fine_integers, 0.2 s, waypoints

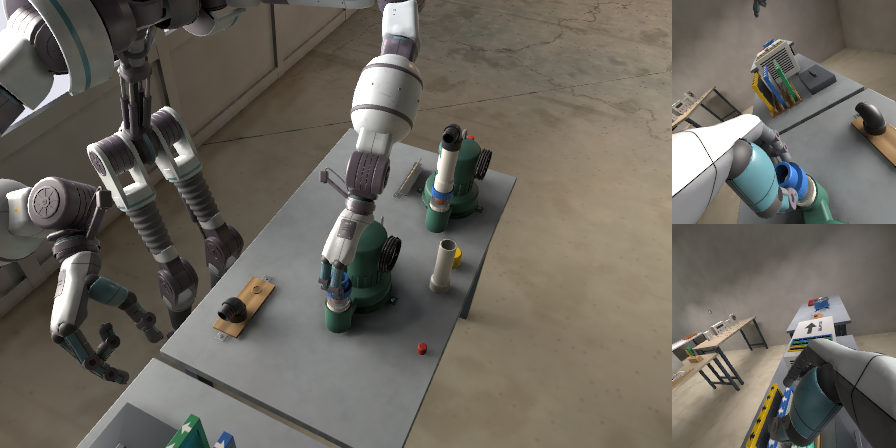R 662 -499 418, 74 21 -64, 26 -96 -1, 35, tips 21 20 153, 22 96 155, 9 55 93. L 670 -29 171, 0 0 -100, -35 94 0, 40, tips 22 -27 153, 34 -88 154, 9 -88 154. Base. Camera 1171 -657 1125, -45 55 -70, 77 64 1
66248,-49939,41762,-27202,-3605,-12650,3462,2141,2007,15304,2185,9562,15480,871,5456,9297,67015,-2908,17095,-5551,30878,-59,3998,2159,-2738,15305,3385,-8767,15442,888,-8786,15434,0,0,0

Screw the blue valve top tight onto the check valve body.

66308,-49847,41816,-27208,-3613,-12653,3521,2162,1987,15305,2188,9565,15478,867,5396,9253,67044,-2792,17097,-5011,30970,-67,1936,2160,-3181,15307,3383,-8007,15439,939,-8254,15433,3,8,1
